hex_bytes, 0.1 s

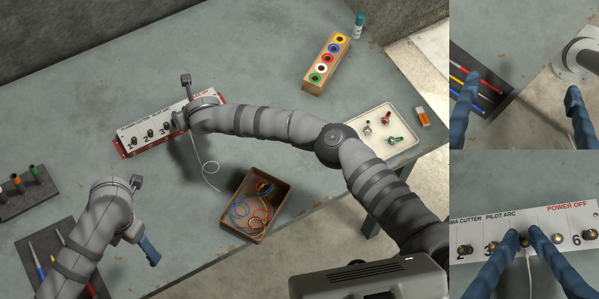R -124 1563 965, -29 81 51, 87 0 50, 15. L -220 1435 544, 2 100 3, 87 0 -50, 124. Camera 1624, 0 88 48, 100 0 0

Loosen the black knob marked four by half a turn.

8047FF8029027FD69EFFD801800800800800800000
